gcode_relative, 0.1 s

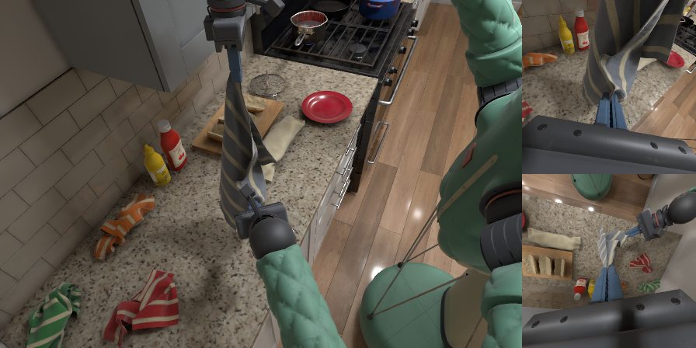R 684 155 979, -1 9 -100, -31 95 9, 2. L 639 264 684, 49 -65 -58, -81 -58 -3, 2. Base. Camera 411 681 1366, 27 -58 -76, -94 -33 -8

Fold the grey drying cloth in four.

T1 G91 G1 X-2.0 Y-3.3 Z-3.4 A0.3 B0.3 C-3.7 S0.1
T2 G91 G1 X-1.1 Y6.0 Z5.3 A1.1 B1.0 C-1.3 S0.2
